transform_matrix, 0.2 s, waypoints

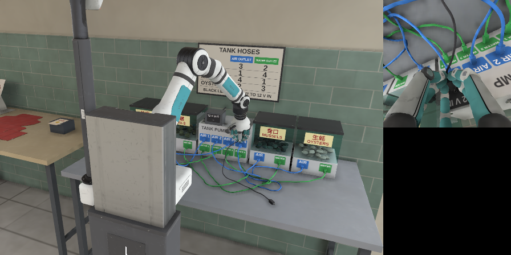R 648 -202 157, 34 0 -94, 92 19 34, 12, tips 0 -11 145, 11 -2 144, 12 11 146, -12 7 145, -7 -3 142. Base. Camera -838 -469 751, 88 32 -34, 35 -94 2
matrix: -0.176 0.922 0.344 0.648 0.983 0.185 0.004 -0.202 -0.060 0.339 -0.939 0.157; gripper: 0.012; thumb: 0.000 -0.011 0.145; index: 0.011 -0.002 0.144; middle: 0.012 0.011 0.146; ring: -0.012 0.007 0.145; little: -0.007 -0.003 0.142
base: 0.000 0.000 0.000

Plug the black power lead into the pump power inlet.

matrix: -0.176 0.922 0.345 0.654 0.983 0.185 0.005 -0.202 -0.060 0.339 -0.939 0.156; gripper: 0.000; thumb: 0.000 0.001 0.137; index: -0.007 0.002 0.132; middle: -0.004 -0.005 0.132; ring: 0.005 -0.006 0.132; little: 0.007 0.002 0.133
